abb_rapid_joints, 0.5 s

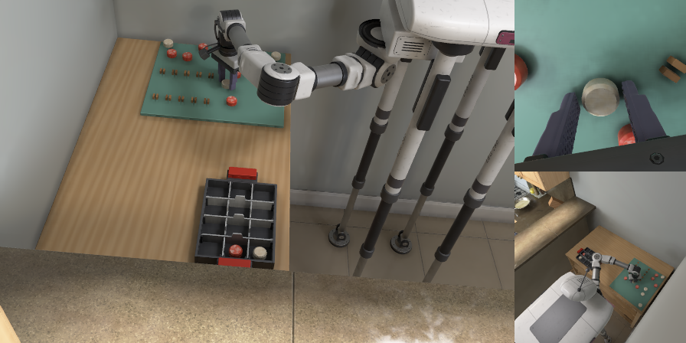R joints -43 102 93 117 81 82 -117, 659 -115 30, 0 0 -100, 69 -72 0, 43. Torso joints 597. Base. Camera 602 1287 1140, -4 -68 -74, -100 -3 8
MoveAbsJ [-43.2,101.6,93.1,117.2,81.1,82.0,-117.0], vmax, fine, tool0;
g_MoveTo 42.5;
Set_torso [597.4];
Set_base [0.0,0.0,0.0];

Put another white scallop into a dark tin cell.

g_MoveTo 32.5;
